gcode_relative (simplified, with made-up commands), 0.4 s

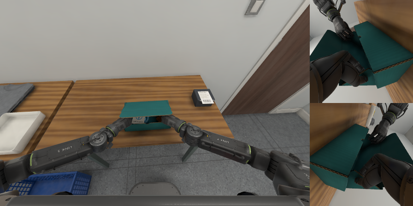R 490 -65 110, 93 2 -38, 3 99 12, 0, tips 12 25 104, 16 36 103, 4 36 104, -10 54 101, -23 58 92. L 474 158 109, 92 11 -38, -17 98 -12, 1, tips 10 -22 104, 17 -34 102, 3 -36 104, -10 -53 101, -23 -61 92. Base. Head 0 50. Camera 128 0 639, 64 0 -77, 0 -100 0

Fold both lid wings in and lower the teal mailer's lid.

T2 G91 G1 X-2.2 Y4.1 Z0.6 A0.4 B0.0 C0.3 S18.1
T2 M100 (thumb) 0.6 9.8 0.0
T2 M100 (index) -0.3 -13.4 1.5
T2 M100 (middle) -1.2 -14.3 0.8
T2 M100 (ring) -0.2 -9.5 0.0
T2 M100 (little) 0.4 -9.4 0.0
